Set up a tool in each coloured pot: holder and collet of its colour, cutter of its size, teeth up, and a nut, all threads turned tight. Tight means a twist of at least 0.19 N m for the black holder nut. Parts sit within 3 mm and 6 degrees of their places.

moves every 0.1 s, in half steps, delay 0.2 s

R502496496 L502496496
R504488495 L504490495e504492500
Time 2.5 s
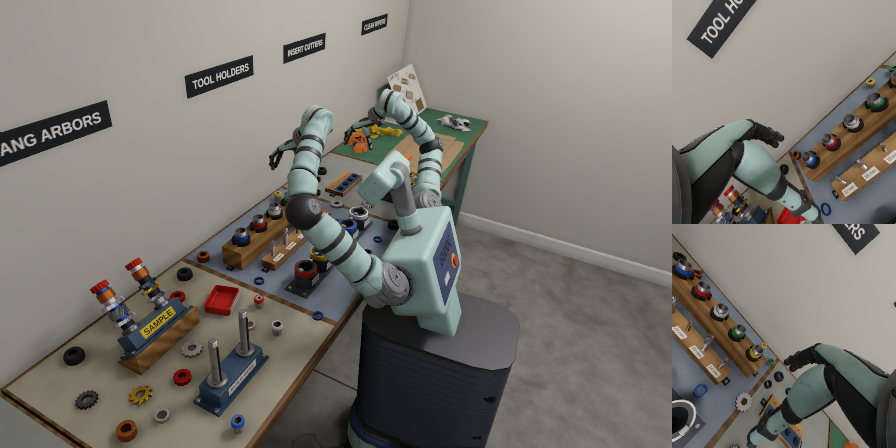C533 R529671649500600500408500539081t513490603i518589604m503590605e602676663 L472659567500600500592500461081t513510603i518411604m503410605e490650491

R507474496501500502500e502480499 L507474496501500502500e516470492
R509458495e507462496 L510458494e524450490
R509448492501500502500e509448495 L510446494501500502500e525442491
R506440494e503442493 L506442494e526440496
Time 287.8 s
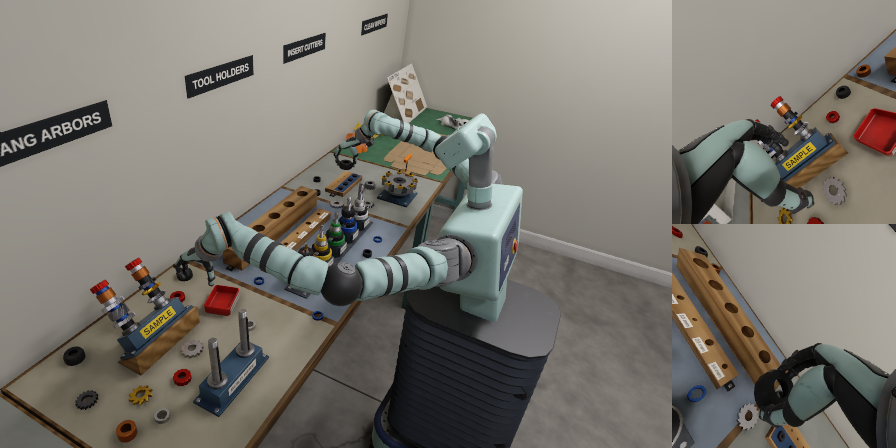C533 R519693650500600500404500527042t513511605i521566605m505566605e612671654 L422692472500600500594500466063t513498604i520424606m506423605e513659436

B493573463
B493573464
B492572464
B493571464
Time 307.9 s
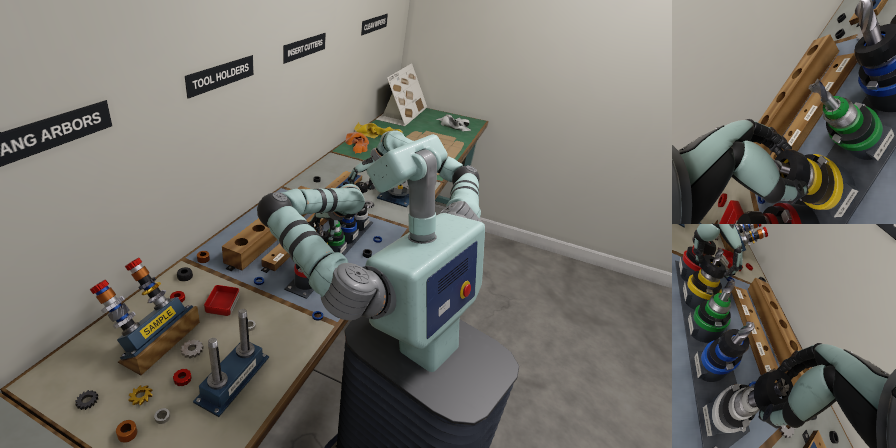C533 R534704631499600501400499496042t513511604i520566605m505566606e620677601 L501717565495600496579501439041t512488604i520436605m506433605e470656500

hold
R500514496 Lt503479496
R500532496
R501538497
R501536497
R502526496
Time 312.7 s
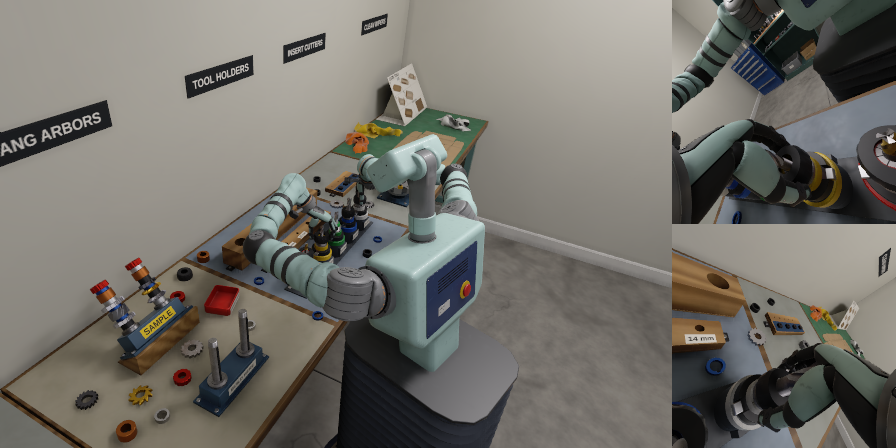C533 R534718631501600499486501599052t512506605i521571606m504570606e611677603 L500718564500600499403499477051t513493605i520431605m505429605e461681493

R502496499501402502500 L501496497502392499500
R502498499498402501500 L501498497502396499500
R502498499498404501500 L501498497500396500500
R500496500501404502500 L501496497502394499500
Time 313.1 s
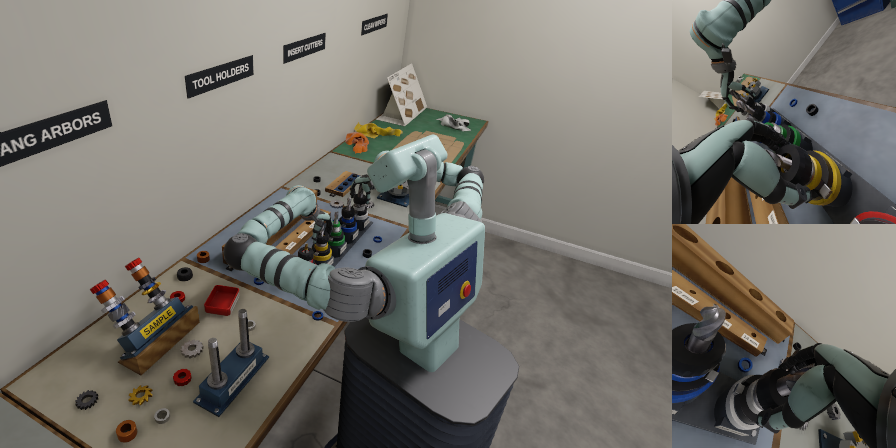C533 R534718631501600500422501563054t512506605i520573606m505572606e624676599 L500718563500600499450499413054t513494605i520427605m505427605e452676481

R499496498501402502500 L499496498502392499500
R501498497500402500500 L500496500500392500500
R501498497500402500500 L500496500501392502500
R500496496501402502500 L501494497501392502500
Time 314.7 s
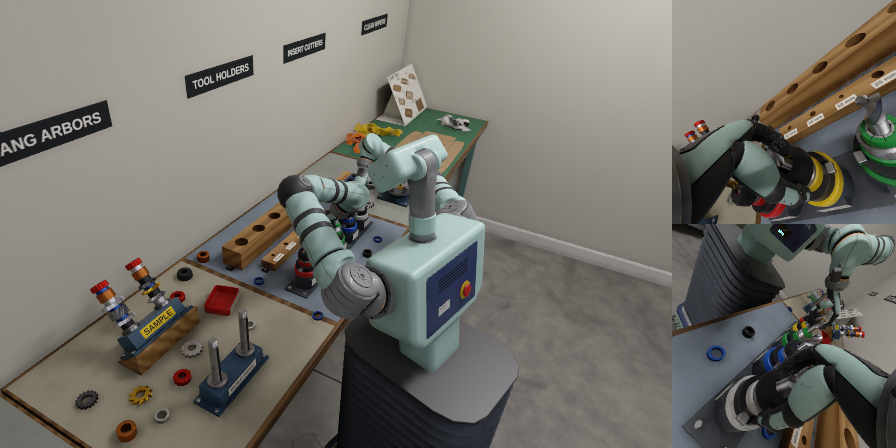C533 R534718631500600500459500409054t512506605i520573606m505572606e593683603 L500718564500600500599500490054t513494605i519427605m505427605e483645505

hold
R501496497
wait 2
R501496497500502500500t500505500i500497500m500495500 L501496497500502500500t500496500i501506500m500505500
R501496497500504500500 L501496497500504500500
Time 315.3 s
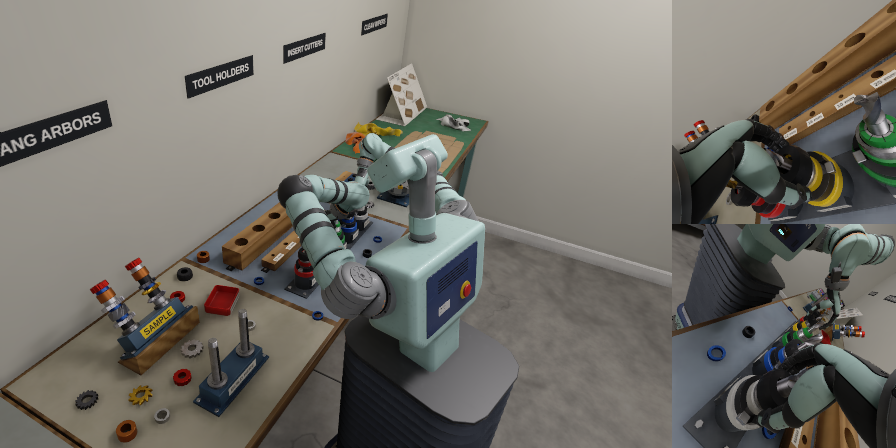C533 R534718631500600500459500409054t512506605i520573606m505572606e593683603 L500718564500600500599500490054t513494605i519427605m505427605e483645505

R502496496500508500500m500494500 L501498497500508500500t500496500m500505500
R502496496501514502500t500504500i500497500m500499500 L501498497500514500500t500496500i500505500m500505500
R501496497501526502500t500499500i500496499m500500499 L502496496500526500500t500501500i499500500m500501500
R501496497500540500500 L502496496500540500500t500493499i499504500m500503499e458524481
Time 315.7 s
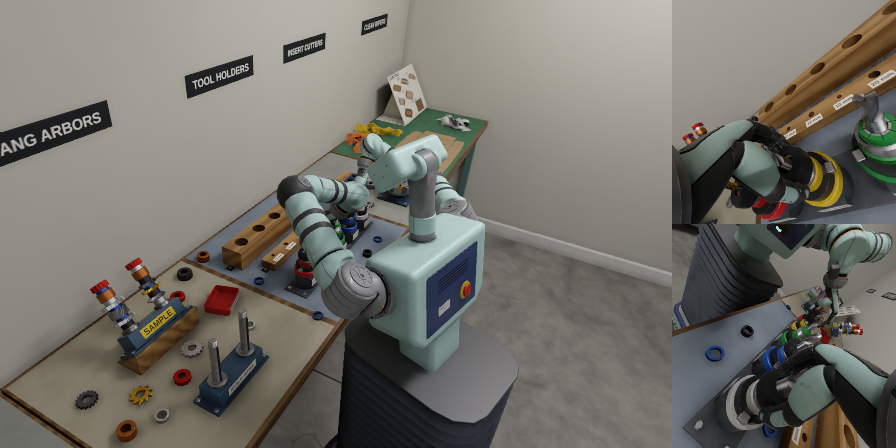C533 R534718631500600500455500411047t512510605i520570606m505568606e595683603 L500718564500600500599500485047t513491605i520432605m505432606e481646505

R502498496500568500500t501503500i500499500m500497499 L501498497500566500500t501485498i499508499m500507498
R502498496500594500500t501512499i499495500m500493499 L501498497500590500500t501479496i499511498m500510497
R501496497500606500500t502519497i499491499m500489498 L501498497502602499500i499510499
R502496499501608502500t502520496i499490498m500488497 L500498496502604499500t500480496i499512498m500512497
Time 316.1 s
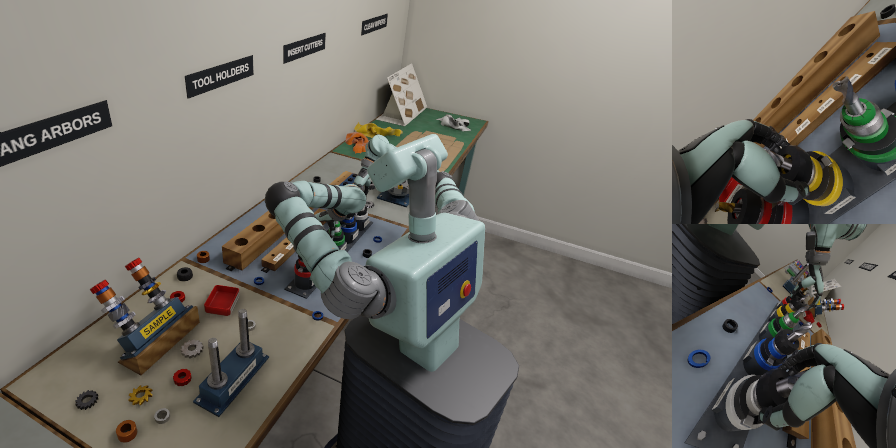C533 R534718631501600500423501437046t512510605i520569605m505569605e609685602 L500718564500600499585500447043t513489604i520433605m505433605e468653498

R502496499501608502500t502521496i499489498m500487497 L500498496502604499500
R501496497499608503500 L501498497500604500500
R502496496499608503500 L501498497500604500500
R502496496501608502500e497484502 L501498497501604497500
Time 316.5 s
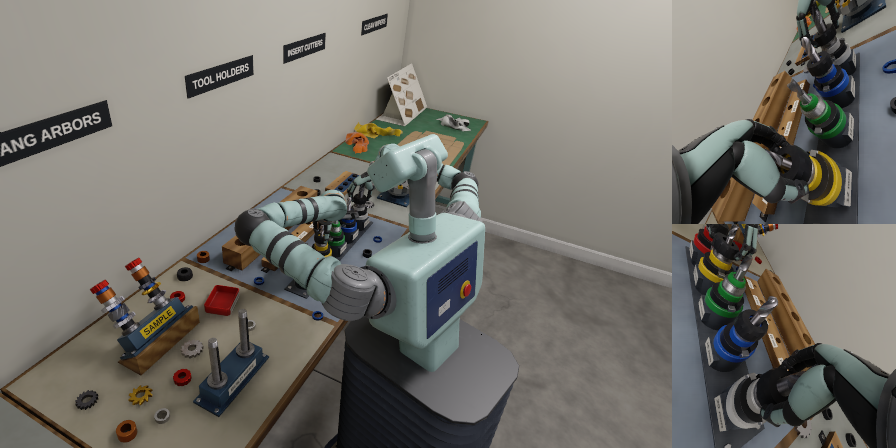C533 R534718631501600501400501503042t513513604i521568605m505568605e622681600 L500718564500600500532500405042t513488604i520433605m505433605e456664487

R501496497500608500500 L498498497501604497500
R501496497500608500500 L499496498499602498500
R501496497502610499500 L499496498499602498500
R501496497503610501500 L501496497501604497500
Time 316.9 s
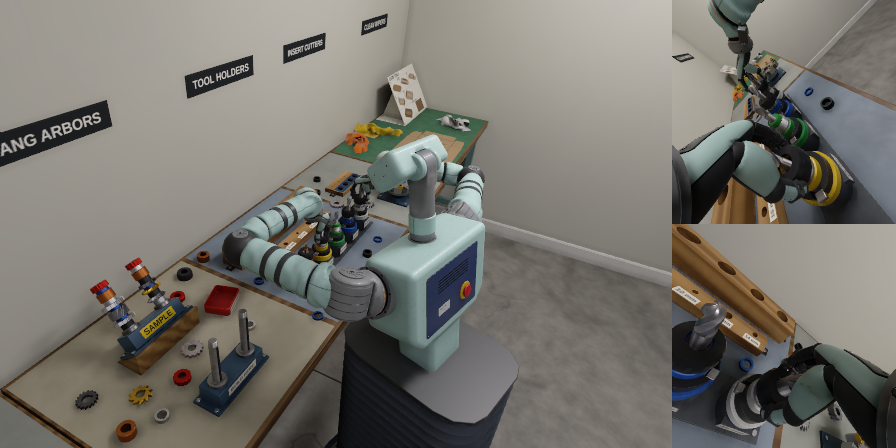C533 R534718631501600499442501582042t513512605i521567605m505567605e620676601 L500718564499600500446499416042t513488604i520433605m505433605e452675481

R499496498503608501500 L501496497501604497500
R500494500502600499500 L501496497499604498500
R502494499502562499500 L502496499500604500500
R502494499502522499500 L502496499500596500500
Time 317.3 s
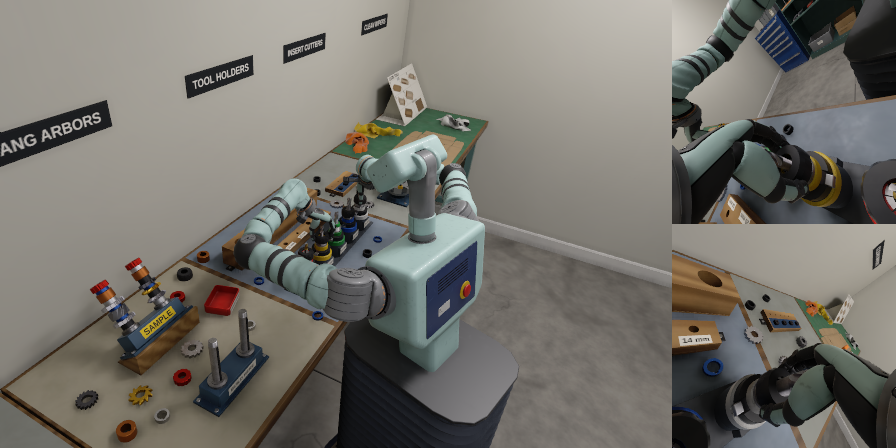C533 R534718631500600499521501598042t513512605i521567605m505567605e603675604 L500718564500600500402500478042t514488604i520433605m505433605e461680493

L503496498500560500500
L502496496501522502500
R501494497
hold
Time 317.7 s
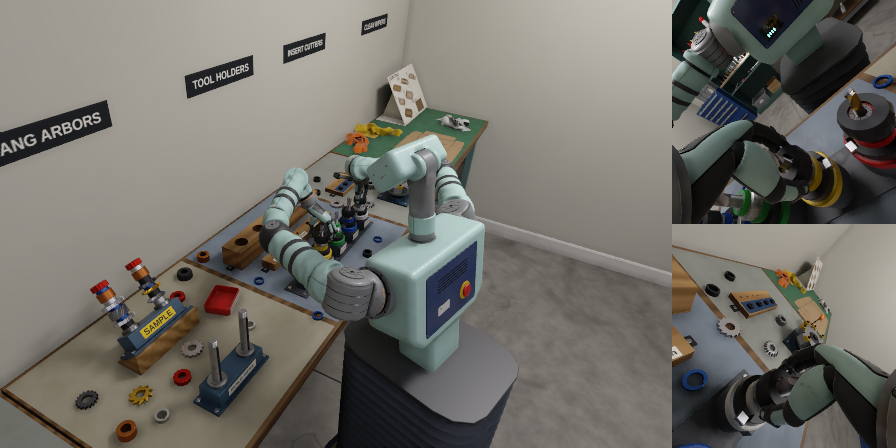C533 R534718631501600500538500592042t512511605i521566605m505566605e600674604 L500718564501600500406501534042t514489604i520434605m506434605e471678503

Rt501517497i499493499m500492498 Lt499484498i499508499m500508499
R501494497500498500500t500506500i500498500m500497500 L502496496498498501500t500495500i500503500m500503500
R501494497500494500500t500499500i500501500m500501500 L502496496498494501500t500501500i500499500m500499500
R502496496501484502500t500499500i500501500m500501500 L501496497500484500500t500501500m500499500
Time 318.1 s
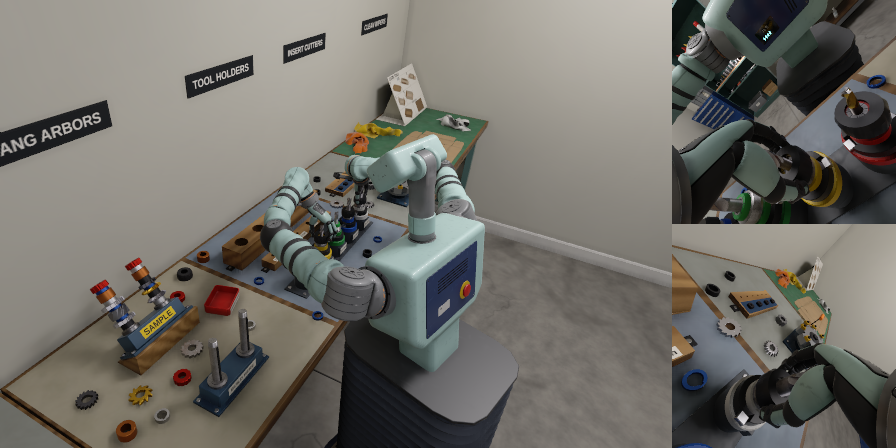C533 R534718631501600500538500593043t512511605i521566605m505566605e600674604 L500718564500600500406500534043t513489604i520434605m505433605e471678503

R501496497501470502500t500499500i500502500m500502500 L501496497502468499500t500501500i500498500m500498500
R500498496500442500500t500498500i500503500m500503500 L500498496500438500500t500502500i500497500m500498500
R500498496500416500500t500496500i500505500m500505500 L500498496500412500500t500504500i500495500m500496500
R502496496500404500500t500497500 L500498496502402499500t500503500i500496500m500496500
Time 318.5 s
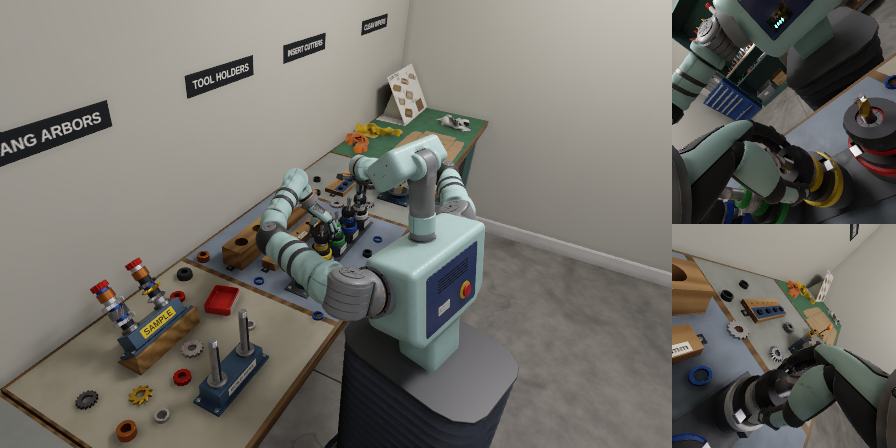C533 R534718631500600499512501599048t513508605i521569605m505569605e607676604 L500718564499600499400499507048t513492604i521431605m506431605e465680497

R502496496500402500500t500499500i499502500m500502500 L500496496502398499500t500501500m500498500
R501496497501402502500 L501496497502398499500m500499500e461492444
R501496497501402502500 L501498497502398499500
R502496499498402501500 L501498497502398499500
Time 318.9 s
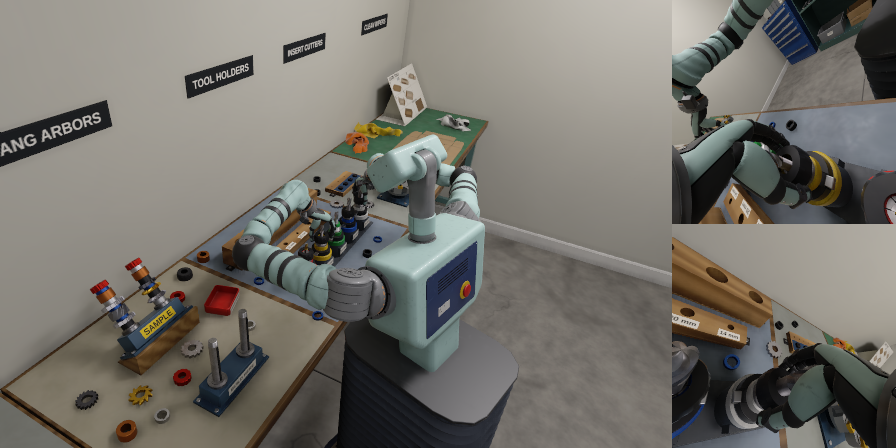C533 R534718631501600500450501587054t512506605i520572605m505572605e619677601 L500718564499600499418499443054t513494604i521428605m506428605e456680486

R502498499498404501500 L501498497501398497500t499500500
R499496498499404503500 L501496497501398497500
R499496498501402502500 L501496497500398500500
R501498497501402502500 L501496497500398500500
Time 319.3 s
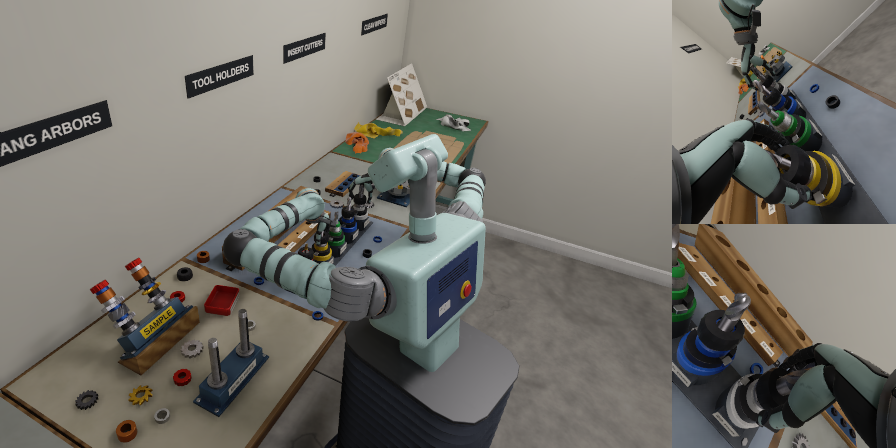C533 R535718631501600500405501531053t512506605i520572605m505572605e625678599 L500718564500600499481499402053t513494604i521428605m506428605e452672480

R501498497500402500500 L499496498501398502500
R501496497500402500500 L499496498501398502500
R500496496500402500500 L499494498500398500500
R500496496500404500500 L501494497498396501500
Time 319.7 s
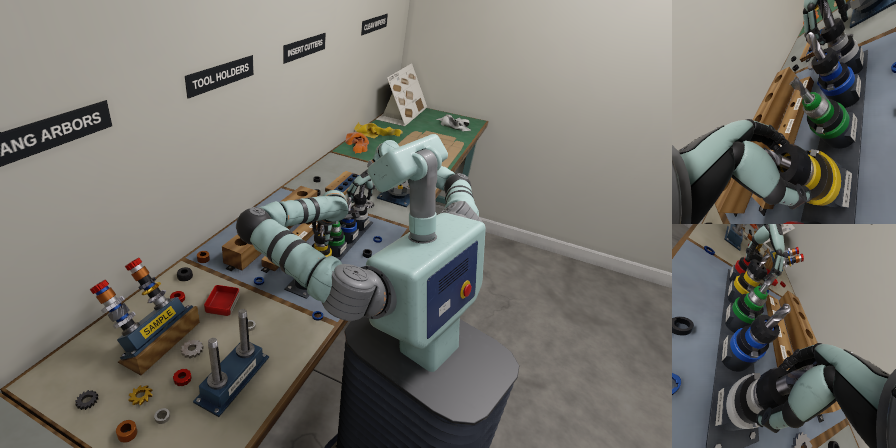C533 R534718631500600500409500458053t512506605i520572605m505572605e615685601 L500718564501600500555500416054t512494604i521428605m506428605e459661489

R501496497503410501500 L501496497498404501500
R502496496503444501500 L502494496499442503500
L502494496499478503500
L501496497500496500500
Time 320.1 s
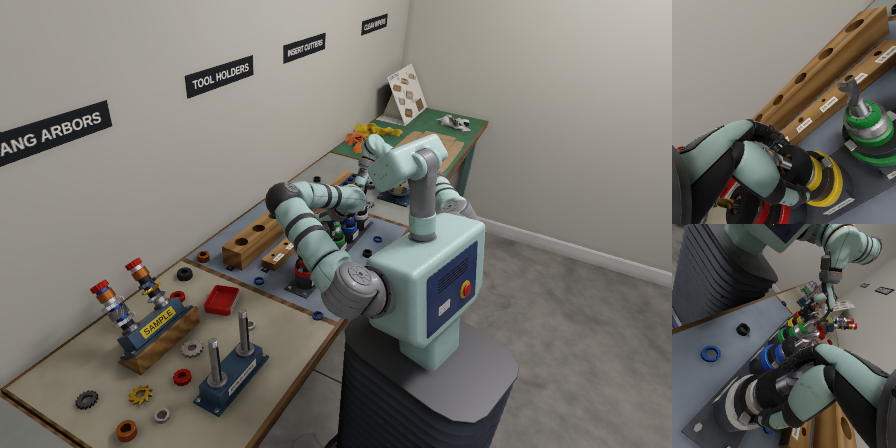C533 R534718631499600500458499409053t512506605i520572605m505572605e593683603 L500718564500600501597500474054t512494604i521428605m506428605e478648503

hold
hold
hold
Rt500502500i500497500m500497500 L502496496500502500500t500497500i499504500m500503500
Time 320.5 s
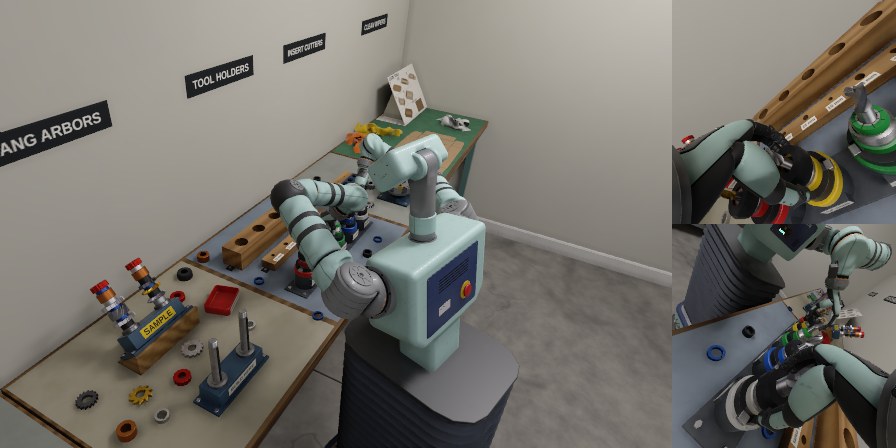C533 R534718631499600500459500409053t512506605i520572605m505572605e593683603 L500718564500600500597500476054t512494604i521428605m506428605e478648504

R501496497500504500500t500505500i500494500m500495500 L502496496500504500500t500495500i499506500m500505500
R501496497500510500500m500495500 L501498497500508500500t500495500m500505500
R502496496502514499500t500504500i500495501m500495500 L501498497500514500500t500495500i500502500m500505500
R502496496502524499500t500499500i500499500m500499500 L501496497500526500500t500496500i500499500m500499500
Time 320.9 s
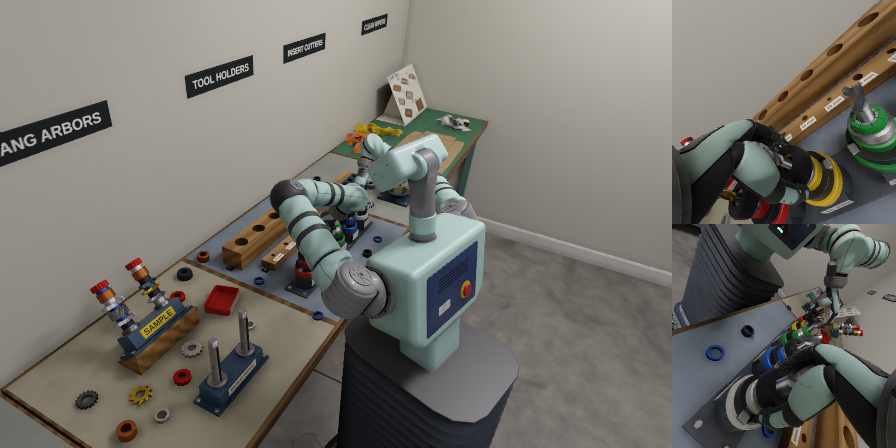C533 R534718631499600500456500410047t513509605i520568605m505568605e594683603 L500718564500600500596500473047t513490604i520431605m506431605e478648503

R501498497500540500500t501507499i500496500m500496499 L501496497500540500500t500494500i500504500m500503499
R501498497500570500500t501515498i499493499m500492498 L501498497500564500500t500486498i500508499m500507498
R501496497500596500500t502521496i499490498m500489497 L500498496500586500500t501480496i499511499m500512497
R502496499500606500500i499490499 L500498496502598499500
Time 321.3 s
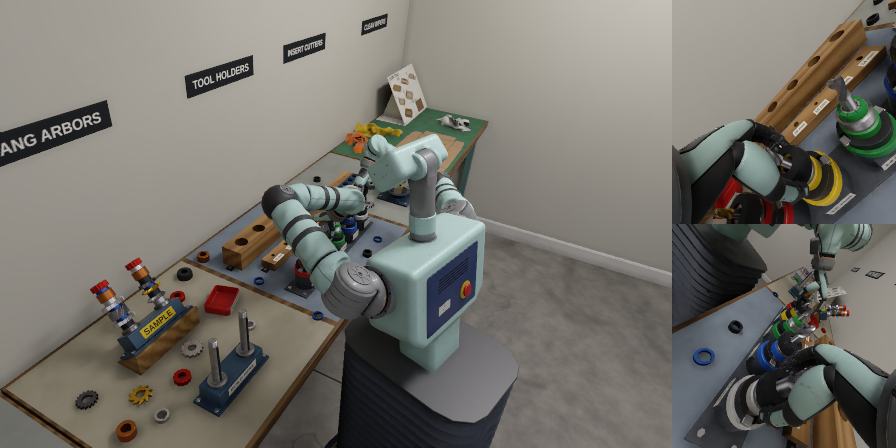C533 R534718631500600500435500424045t513511604i520568605m505568605e599685603 L500718564500600500587500450045t513489605i520432605m505431605e473650501

R502496499501608502500t502520496i499488498m500488497 L501498497501600497500t501480496i499512499m500512498
R502496499501608502500 L501498497500598500500
R502496499501608502500t501520496 L501498497500598500500
R502496496501608502500 L501498497499600498500
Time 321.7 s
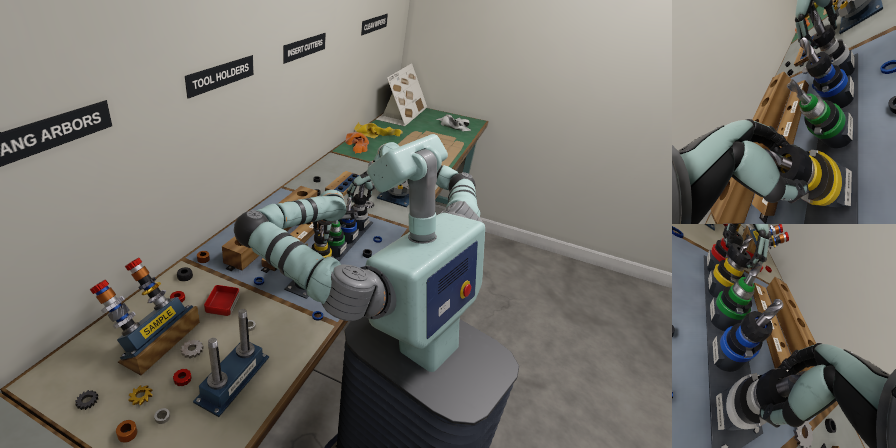C533 R534718631501600500400501503042t513512604i521567605m506567605e622681600 L500718564500600500522500403043t513488604i520433605m505432605e455666486

R502496496501608502500 L501498497501600497500
R501496497501608502500 L501498497501598497500e498550497
R502496499501610502500 L501498497499598498500
R502496499500610500500 L501498497500600500500
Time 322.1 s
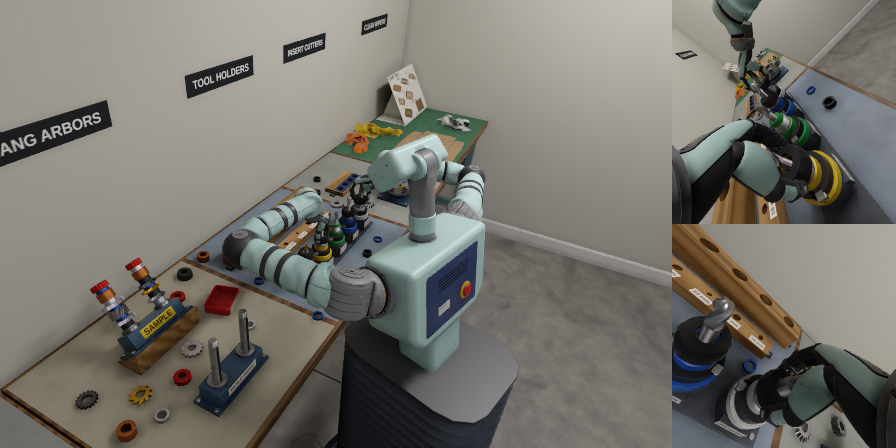C533 R534718631501600499427501568042t513512604i521567605m506567605e625675599 L500718564500600500458500409043t513488604i520433605m505433605e452673480

R501496497502608499500 L503498498500600500500
R501496497502608499500 L502498496500600500500
R502494499502600499500 L502496496500600500500
R501494497503562498500 L502496496500600500500
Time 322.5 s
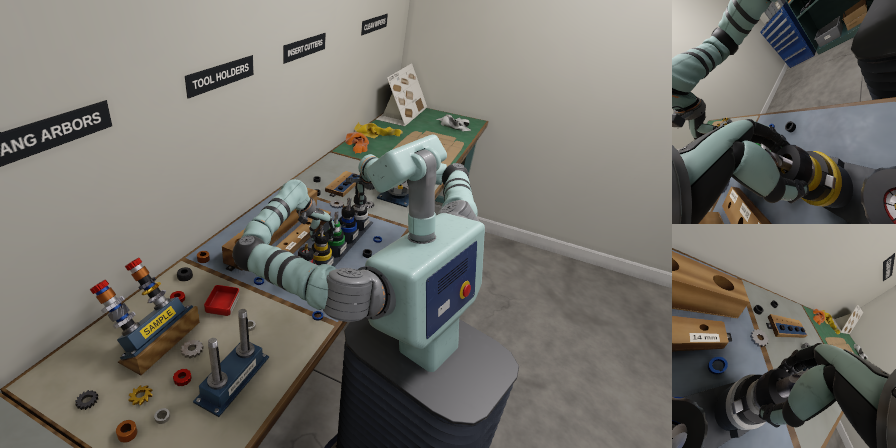C533 R534718631500600499501501600042t513512604i521566605m506567605e612676603 L500718564500600500407500463043t513488604i520433605m505433605e456681487

R502494496503522501500 L502496496500592500500
L503496498501556502500
hold
L501496494499502503500t499479496
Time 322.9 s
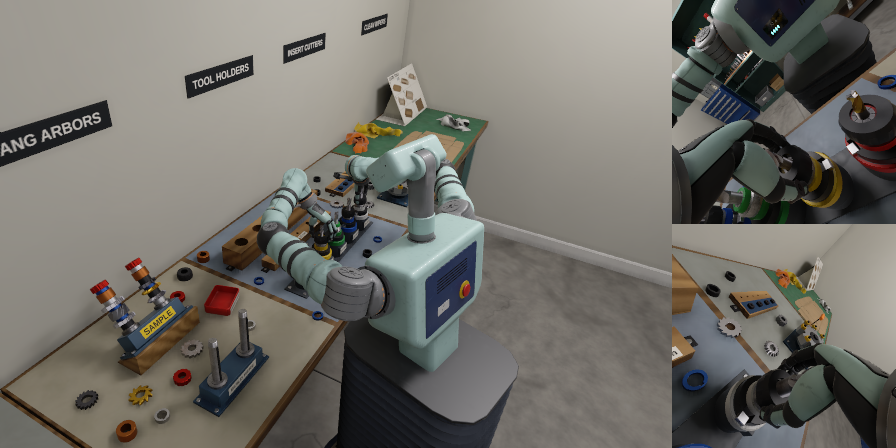C533 R534718631500600500538500592042t513511604i521565605m506566605e601673604 L500718564501600500405501531043t514489604i520433605m505434605e469679501

hold
R501494497
hold
hold
hold
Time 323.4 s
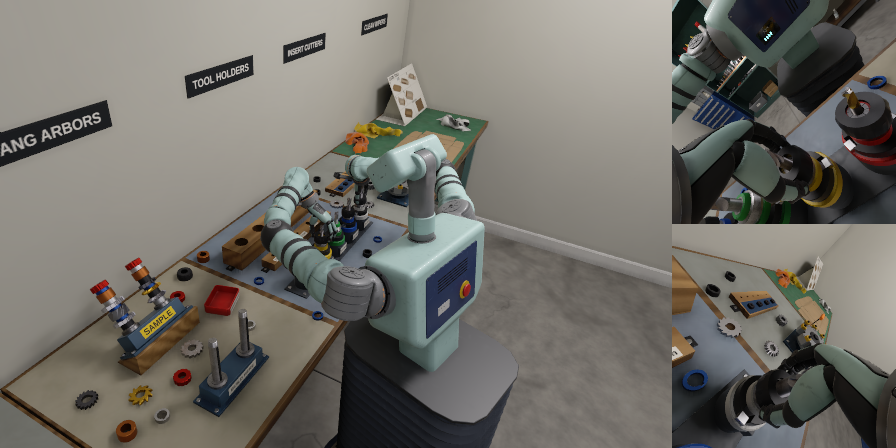C533 R534718631500600500538500592042t513511604i521565605m506566605e601673604 L500718564500600499406500534043t513489604i520434605m505434605e472678503

R501492497 L501496494
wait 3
Rt501511499i499495500m500495499 Lt499489499i499505500m500505499
R502494496502494499500t500500499i500499500m500499500 L501496494500496500500t501500500i500501500m500501500
R502494496502484499500t500499500i500501500m500501500 L501496494500484500500t500501500i500499500m500499500
R500494496500470500500t500499500i500502500m500502500 L502496496500468500500t500501500i500498500m500498500
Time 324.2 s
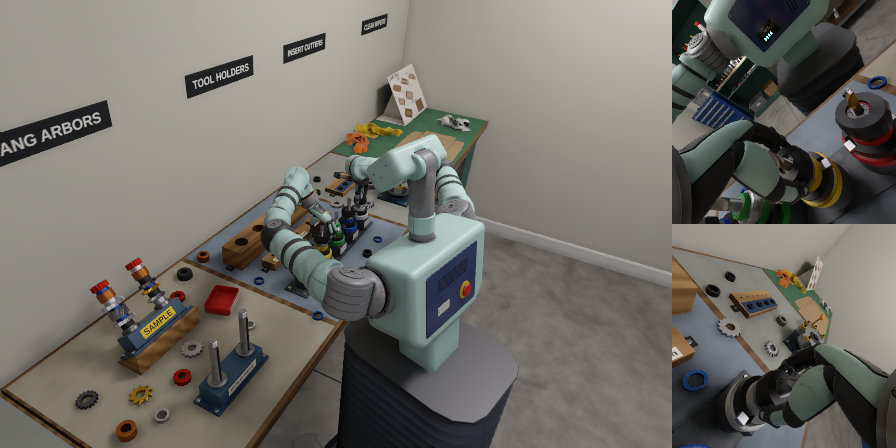C533 R534718631500600500536500593044t513510604i521566605m506566605e601673604 L500718564500600499406500533044t513490605i520433606m505433605e471678503

R500496496500442500500t499499500i500502500m500503500 L500498496501438502500t501501500i500497500m500497500
R502496496500416500500t499498500i500503500m500503500 L500498496501412502500t501501500i500497500m500497500
R502496496500404500500t499497500i500504500m500504500 L500496496502400499500t500503500i500496500m500496500e443522434
R501496497500402500500t500498500i499504500 L500496496502398499500t500502500
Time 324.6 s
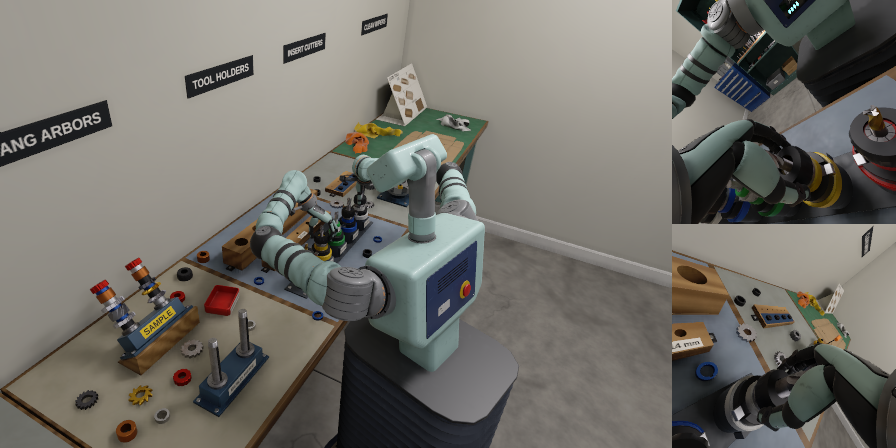C533 R534718631500600500504500600048t513508604i521568605m506569605e607676604 L500718564499600499400499498048t513492605i520431606m505431606e465680497

R501496497500402500500 L501498497502398499500
R501496497499402503500 L501498497502400499500
R501498497499402503500 L501496497502400499500
R501498497499402503500t500501500 L501496497502398499500
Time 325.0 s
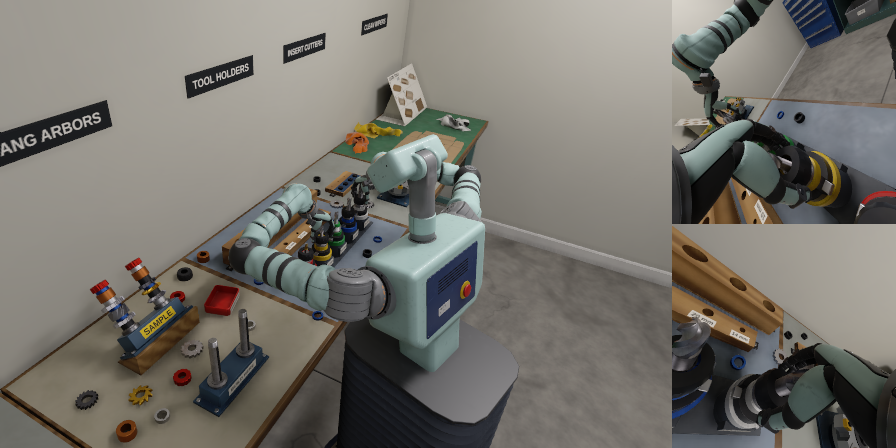C533 R534718631502600500435501576054t513506604i520572605m506572605e622676600 L500718564499600499430499429053t513494605i520428606m505428605e454681483

R502496499498404501500e486536504 L501496497502398499500e507464512
R499496498500404500500 L499496498502398499500
R499498498501402502500 L500496500500398500500
R501498497501402502500 L499496498500398500500
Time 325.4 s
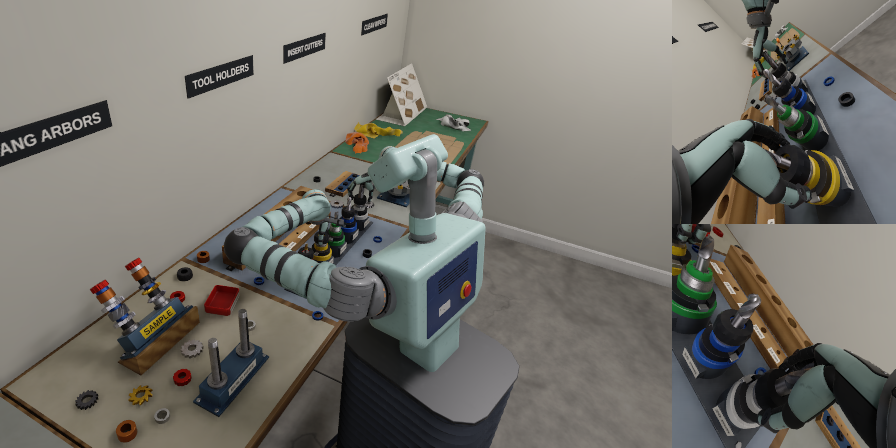C533 R534718631501600500400501504053t513507604i520572605m506572605e622682600 L500718563500600500509500400054t513494605i520428606m505428605e453669483

R500496496501402502500 L501496497500396500500
R500496496500402500500 L501496497501396502500
R501496494502404499500 L501496497499398503500
R502496496502410499500 L501494497498404501500
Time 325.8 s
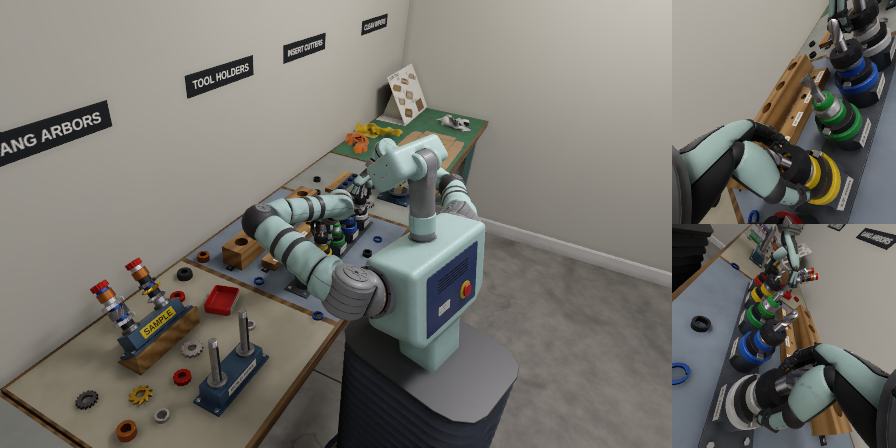C533 R534718631499600499424499435053t513507604i520572605m506572605e605686603 L500718564501600501576500435054t513494605i520428606m505428605e466657496

R501494497502444499500 L501494497498440501500
R501494497502480499500
L500496496500496500500
hold
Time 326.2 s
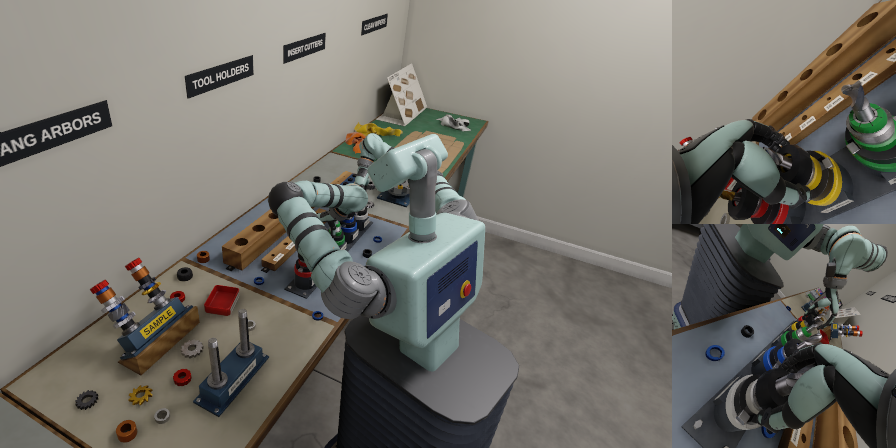C533 R534718631499600500459499409053t513507604i520572605m506572605e593683603 L500718564500600500597500476054t513494605i520428606m505428605e477649503

hold
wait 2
R500498496
L499498498
hold
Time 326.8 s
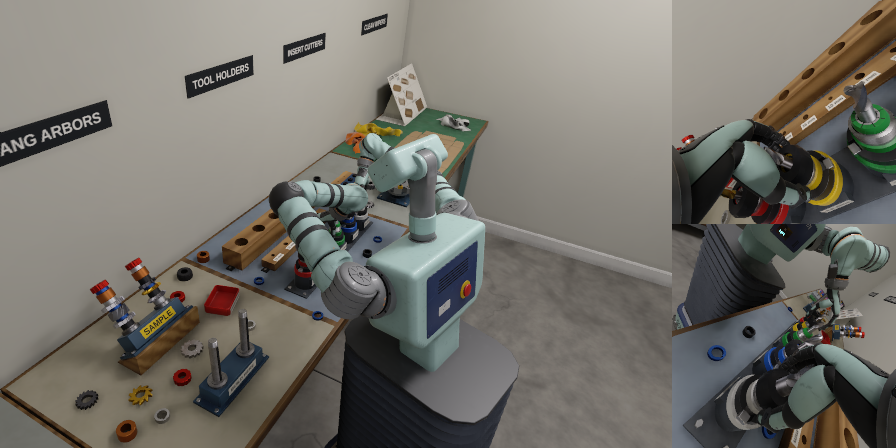C533 R534718631500600500459500409053t513507604i520572605m506572605e592683603 L500718564500600500597500476054t513494605i520428606m505428605e477649503

hold
hold
R502498496500502500500t500506500i500495500m499495500 L501496497500502500500t500495500i500504500m500505500
R502498496500506500500 L501496497500506500500
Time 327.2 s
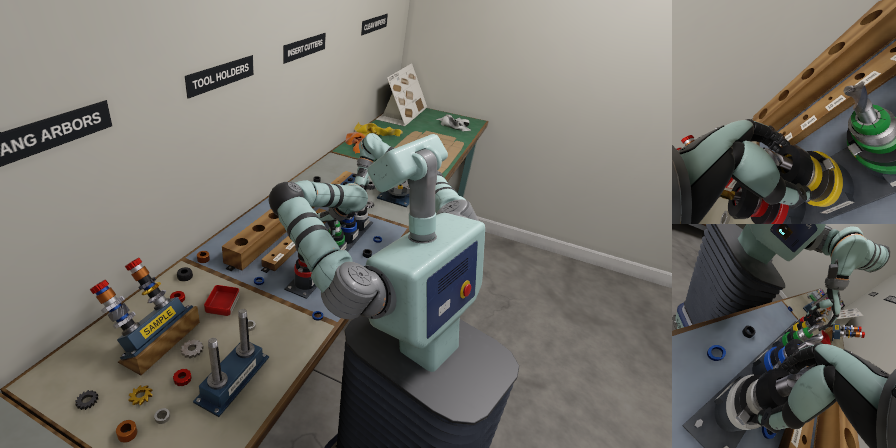C533 R534718631500600500459500409053t513507604i520572605m506572605e592683603 L500718564500600500597500476054t513494605i520428606m505428605e477649504

R500496496500510500500i500495500m500495500 L501498497500508500500t500495500m500505500
R501496497500514500500t499500500i499500500m500501500 L501498497500514500500t499500500i500504500m500505500
R501496497500524500500t500507500i499497500m500497500 L501496497500526500500t500501500i500505500m500501500
R501496497500540500500t501515498i499493499m500493498 L501496497500538500500t500497500i500501500m500502500
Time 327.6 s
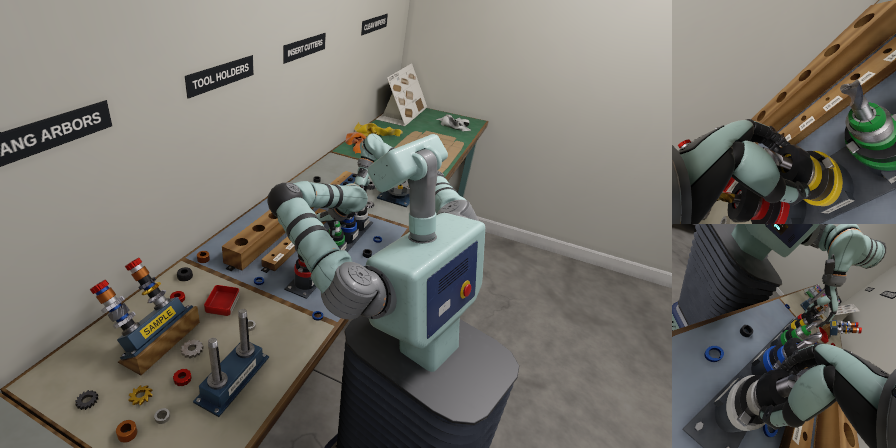C533 R534718631500600500453500412046t513510604i520569605m506569605e595684603 L500718564500600500595500469046t513490605i520432606m505432606e476650503

R501496497500568500500t502521497i500489499m500489498 L502498496500564500500t501488499i499505499m500505498
R502496496502594499500t503520496 L502498496502588499500t501480497i499508498m500509497
R502496496503606501500t504521496i499489499m500490498 L502498496502596499500t501480496i499511498m500511497
R502496496501608502500t504521496 L501496497500598500500t501480496i499512498m500512497
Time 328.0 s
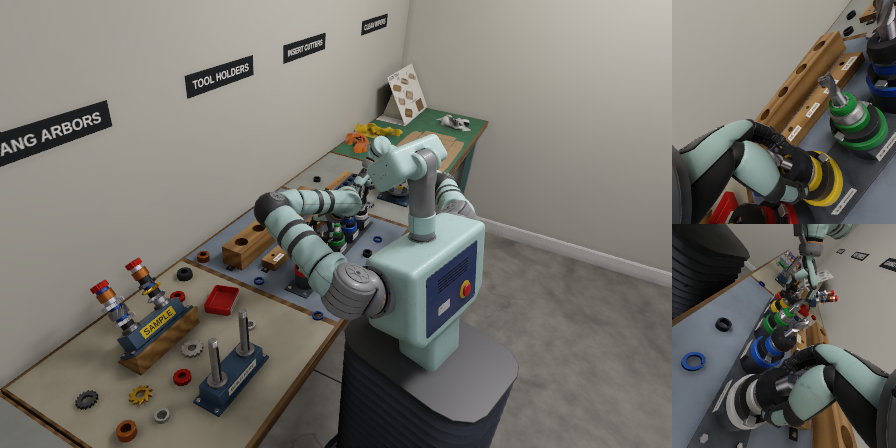C533 R534718631501600500416501445042t511513604i520568605m506567605e609686602 L500718564500600500571500429044t513488605i520432605m505432605e464658495

R502496496499608503500 L501496497500600500500
R501496494501608502500m499490498 L500496496502600499500
R501496494501606502500 L500496496502598499500
R500496496499608503500 L500496496500600500500
